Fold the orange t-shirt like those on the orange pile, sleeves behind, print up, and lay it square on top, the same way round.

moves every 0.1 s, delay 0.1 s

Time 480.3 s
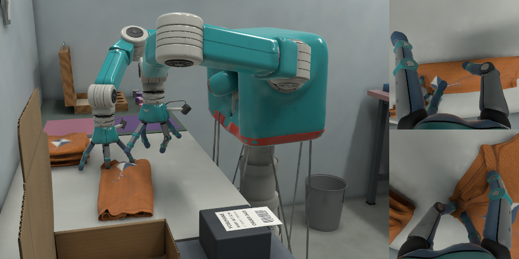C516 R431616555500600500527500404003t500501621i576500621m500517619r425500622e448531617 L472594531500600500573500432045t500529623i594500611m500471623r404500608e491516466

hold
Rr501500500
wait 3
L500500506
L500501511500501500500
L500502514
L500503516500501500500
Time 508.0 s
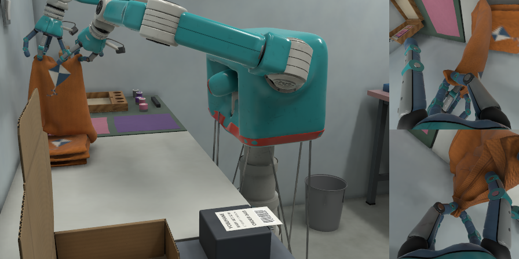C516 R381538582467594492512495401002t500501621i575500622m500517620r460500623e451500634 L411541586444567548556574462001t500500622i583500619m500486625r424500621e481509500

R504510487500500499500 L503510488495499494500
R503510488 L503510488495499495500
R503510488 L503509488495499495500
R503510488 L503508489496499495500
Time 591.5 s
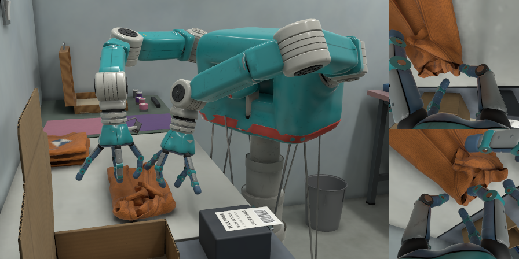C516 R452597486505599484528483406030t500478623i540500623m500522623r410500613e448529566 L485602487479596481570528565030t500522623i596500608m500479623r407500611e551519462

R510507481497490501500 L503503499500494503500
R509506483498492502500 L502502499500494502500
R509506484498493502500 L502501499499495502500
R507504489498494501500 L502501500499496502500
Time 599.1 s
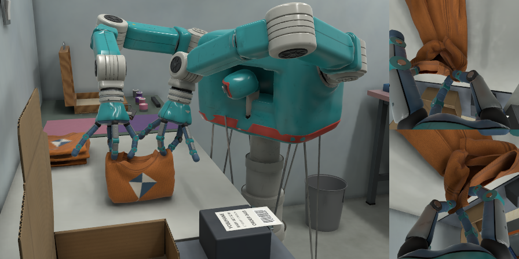C516 R447586495503594466533466412001t500496622i540500623m500510622r410500613e435520583 L482587503476596482559529576001t500505622i596500608m500491623r408500612e547512468

hold
hold
L500499500
hold
hold
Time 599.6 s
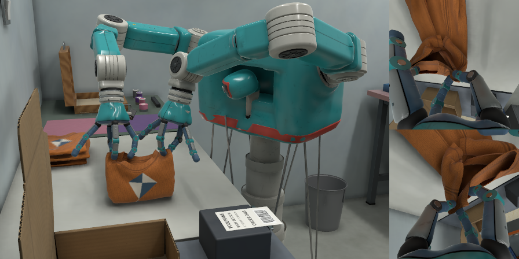C516 R447587495503594466533467412001t500496622i540500623m500510622r410500613e435520583 L482587503476596482559529576001t500505622i596500608m500491623r408500612e547512468

hold
R500498502 L501498502
R499497505499500500500e498495505 L500497505
R498495509498500500500 L499496508
R498495512498501499500 L498495511500499500500
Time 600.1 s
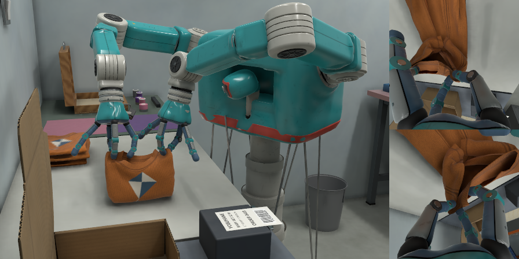C516 R447586496503594465533466412001t500496622i540500623m500510622r410500613e434519584 L482587504476596482559528576001t500505622i596500608m500491623r407500612e546511469

R496496514498501499500 L497496513
R496496515497500499500 L496496515500499500500
R496496517497500499500 L497496517500499500500
R496497519497501499500 L497496518499499500500
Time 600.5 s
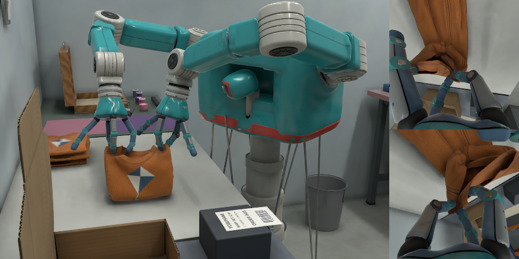C516 R445585502504592462532462413001t500496621i540500623m500510622r410500613e431517591 L480586509477596482558528576001t500505622i596500608m500491623r407500612e543511472

R495498519497501499500 L496497518499499500500
R495499519497501498500 L496499518
R496500519497501498500 L496501518499499500500
R496501518497500499500 L496501517499498500500
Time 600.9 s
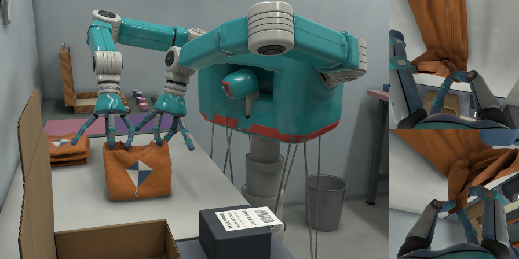C516 R443585510506590457530457415001t500496621i540500623m500510622r410500613e427517601 L478586518477596481557529577001t500505622i596500608m500491623r407500612e538511477

R496502517497500499500e495500519 L496502516499499500500
R496503516497501499500e496499518 L497503515499499500500
R497503514497501499500 L498503514
R498503512 L498503512499500500500
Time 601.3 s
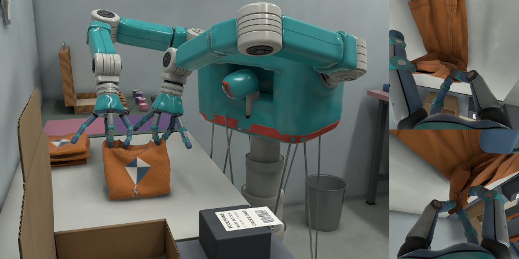C516 R441586517507588453528453417001t500496621i540500623m500510622r410500613e425517609 L477587524478595479555530578001t500505622i596500608m500491623r407500611e533512483

R498503510498500499500 L498503510499500500500
R499501506
hold
hold
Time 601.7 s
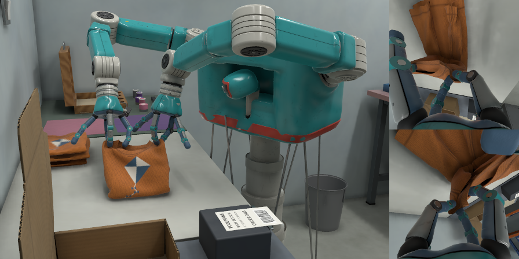C516 R440588521507587450528451418001t500496621i540500623m500510623r410500613e424518614 L476589527478595478555531577001t500505622i596500608m500491623r407500611e531513487

L501499501
hold
hold
Le500509496
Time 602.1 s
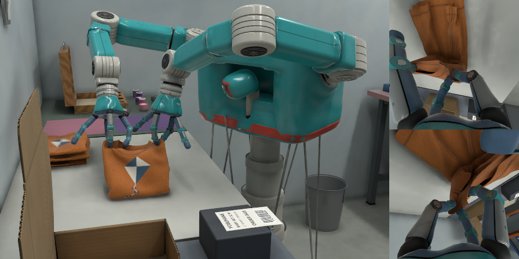C516 R440588521507587451528451418001t500496621i540500623m500510623r410500613e424518614 L476589527478595478555531577001t500505622i596500608m500491623r407500611e531513487

Le499520493
Le500527490
Le500528491
R500500503 L501500503e498521498
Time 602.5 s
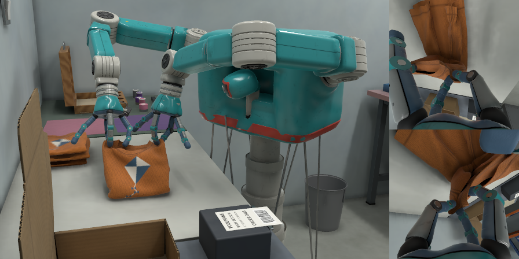C516 R440588521507587451528451418001t500496621i540500623m500510623r410500613e424518614 L476589527478595478555531578001t500505622i596500608m500491623r407500611e531520484

R499502507499500500500 L499502507e497510503
R498504511498500499500 L498504510500501500500e495505507
R497503512498501499500 L497504512e496505506
R498505513498501499500 L498505513501501501500e494505509
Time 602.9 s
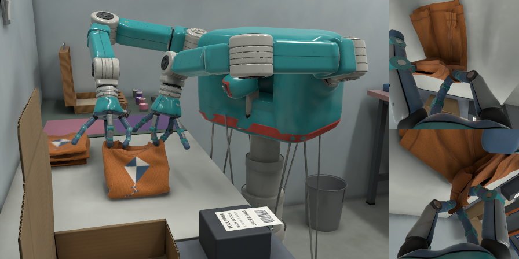C516 R439589524508586449527449418001t500496621i540500623m500510623r410500613e423518617 L475590530478595478556531577001t500505622i596500608m500491623r406500611e530526484

R498506514497500499500 L497506514e495505508
R497507515497500498500 L497507514501502500500
R496508515497500498500 L497509515
R497508514497500498500 L497509514501502500500
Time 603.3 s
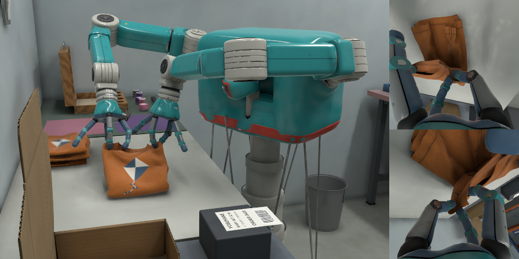C516 R438593530510583446526445420001t500496621i540500623m500510623r410500613e423521624 L473594536477595480557530576001t500505622i596500608m500491623r406500611e527528488

R497510515497500498500 L497510515501502500500
R497511514497500498500 L497511514501502500500
R497511514 L497511514501502501500
R498512513498500499500 L498512512
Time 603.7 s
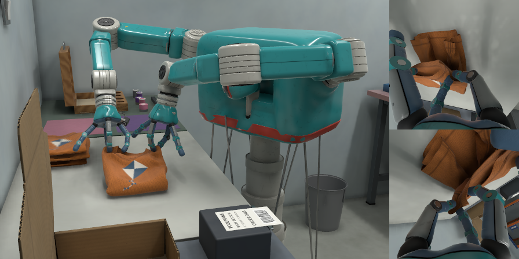C516 R436598536512581442524441423001t500496621i540500623m500510623r410500613e422524631 L472599543477596482560528575001t500505622i596500608m500491623r406500611e524532493

R498512512497500498500 L498512511500502501500
R497512511 L498512511
R498512510498500499500 L498511510501502500500
R499511509498500498500e500505506 L499511508
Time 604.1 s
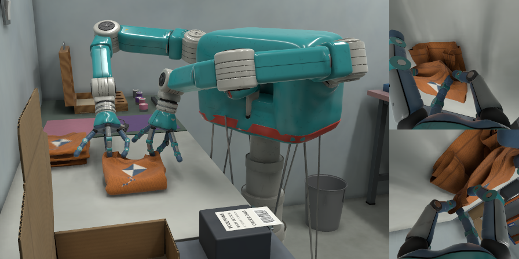C516 R435604541514579440523439425001t500496621i540500623m500510623r410500613e423527636 L471605547476595483561529574001t500505622i596500608m500491623r406500611e523535497

R499510508e500503504 L499510508500501501500e500514504
R499509506498500499500 L499509507500501501500e500518503
R499508505 L500509505e500517503
R499503503 L500503503500501500500e500509502
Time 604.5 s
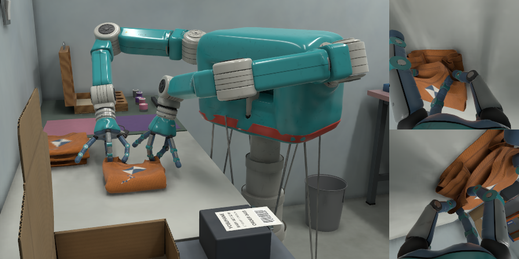C516 R435609544515577438522436426001t500496621i540500623m500510623r410500613e423529638 L470609550475596484562528573001t500505622i596500608m500491623r406500611e522541500

R501501502 L501501502
hold
hold
R500498501503500500500 L500498501500499500500
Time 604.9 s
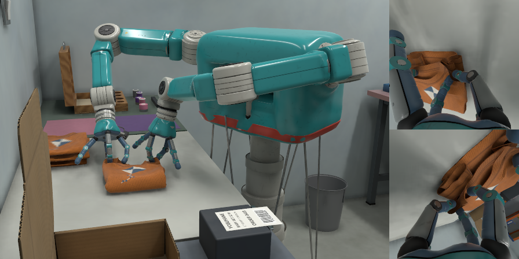C516 R434610544515577438522436426001t500496621i540500623m500510623r410500613e423530638 L470611551475596485563528573001t500505622i596500608m500491623r406500611e522543500

R500497502506500501500 L500498502500498500500e501506501
R501496502508500501500 L500498502500498500500
R501495503510499502500 L501499501
R500495503512499502500
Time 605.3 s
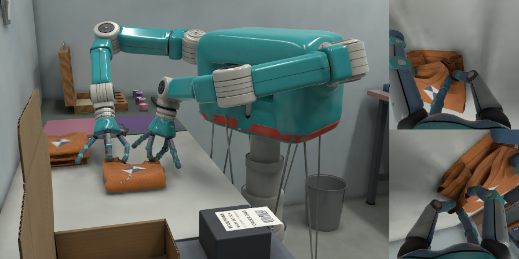C516 R434609545515582445523443421001t500496621i540500623m500510623r410500613e423528637 L470610551475596484561528574001t500505622i596500608m500491623r406500611e522545501

R500495503512499502500
R500495503512499502500
R500496503511500502500
R500496503509500502500
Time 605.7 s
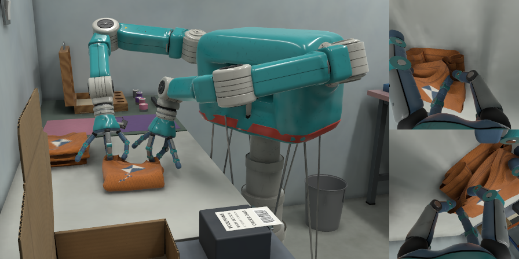C516 R434607547513591461525459412001t500496622i540500623m500510622r410500613e422525631 L470610551475596484561528574001t500505622i596500608m500491623r406500611e522545501

R500496502507499502500
R500497501504499501500
R501498501502500500500
hold
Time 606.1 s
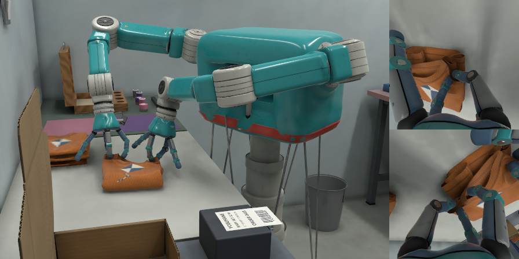C516 R434607547512595469526467409001t500495622i540500623m500510622r410500613e422523628 L470610551475596484561528574001t500505622i596500608m500491623r406500611e522545501

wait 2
R500499500
Rt500490499m500507500
hold
Rt500488500m500507500
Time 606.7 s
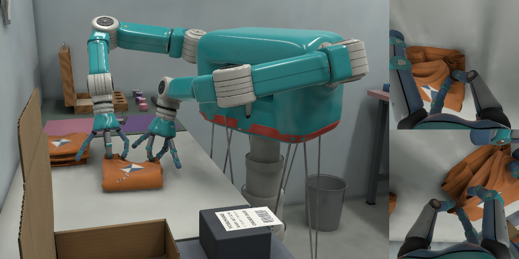C516 R434607547512595470526468409005t500492621i540500623m500511622r410500613e422523627 L470610551475596484561528574001t500505622i596500608m500491623r406500611e522545501

Rt500483502m500508500
Rt500482502m500509500
Rt500481502m500510501
Rt500487501m500511501
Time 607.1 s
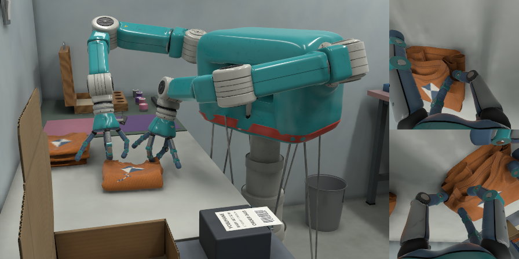C516 R434607547512595470526468409035t500472623i540500623m500520622r410500613e422523627 L470610551475596484561528574001t500505622i596500608m500491623r406500611e522545501

Rm500510501
hold
hold
hold
